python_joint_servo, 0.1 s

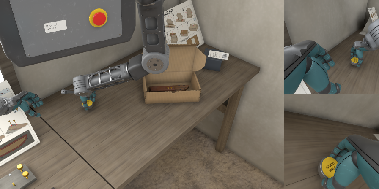R joints -2 15 -57 78 -34 -65 100, 322 -97 30, 0 0 -100, 89 -45 0, 49, tips 15 17 124, 22 81 125, 4 80 125, -12 75 122. L joints -21 54 -46 109 73 1 -12, 234 128 163, -6 -57 -82, -93 34 -16, 44, tips 15 -17 124, 21 -77 126, 4 -76 126, -12 -76 121. Torso joints 652. Base. Camera -716 140 966, 68 -35 -65, -45 -89 1
right.servo_j([-0.040, 0.266, -0.987, 1.366, -0.589, -1.131, 1.737])
right.gripper.move(0.049)
right.move_thumb(0.015, 0.017, 0.124)
right.move_index(0.022, 0.081, 0.125)
right.move_middle(0.004, 0.080, 0.125)
right.move_ring(-0.012, 0.075, 0.122)
left.servo_j([-0.364, 0.943, -0.800, 1.901, 1.273, 0.023, -0.206])
left.gripper.move(0.044)
left.move_thumb(0.015, -0.017, 0.124)
left.move_index(0.021, -0.077, 0.126)
left.move_middle(0.004, -0.076, 0.126)
left.move_ring(-0.012, -0.076, 0.121)
torso.move(0.652)
base.move(0.000, 0.000, 0.000)

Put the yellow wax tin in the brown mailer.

right.servo_j([-0.061, 0.322, -0.980, 1.545, -0.547, -1.232, 1.664])
right.gripper.move(0.034)
right.move_thumb(0.016, 0.036, 0.121)
right.move_index(0.021, 0.066, 0.123)
right.move_middle(0.004, 0.072, 0.123)
right.move_ring(-0.012, 0.074, 0.122)
left.servo_j([-0.363, 0.944, -0.802, 1.901, 1.274, 0.025, -0.205])
left.move_index(0.021, -0.076, 0.126)
left.move_ring(-0.013, -0.076, 0.121)
